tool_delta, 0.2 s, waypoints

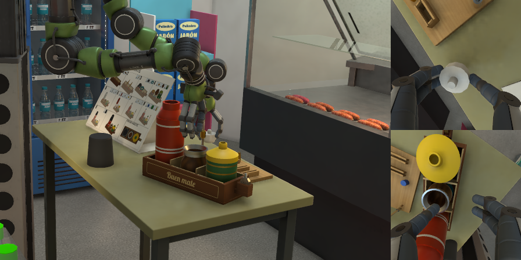R 18 474 1644, 0 100 0, -42 0 -91, 56, tips 0 -37 146, 12 36 147, -12 35 147. L 76 603 2037, 24 97 -2, -97 24 8, 42, tips 0 30 145, 12 -29 146, -12 -30 146. Base. Camera 666, 1 28 96, 100 -5 0

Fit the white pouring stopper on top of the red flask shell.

R500500500500500500499t500499500i500500501m500500500 L528466457504496486486t500484496i500513497m500513497 B500500500
